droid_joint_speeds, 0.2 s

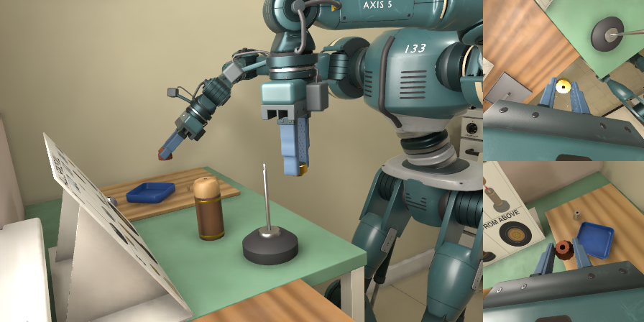R joints 102 56 -109 103 47 -64 -100, 603 -331 1008, 70 -24 -67, -32 -95 0, 34. L joints 112 21 -115 48 117 -92 142, 609 217 1084, 0 -1 -100, -88 -47 0, 26. Torso joints 394. Base. Camera 966 655 1247, -50 -83 -26, -84 53 -9

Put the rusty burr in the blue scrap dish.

[-0.30, 0.18, -0.08, -0.36, -0.22, 0.44, -0.05, 0.81, 0.00, 0.00, 0.00, 0.00, 0.00, 0.00, 0.00, 0.89, 0.000, 0.000, 0.000, 0.00]
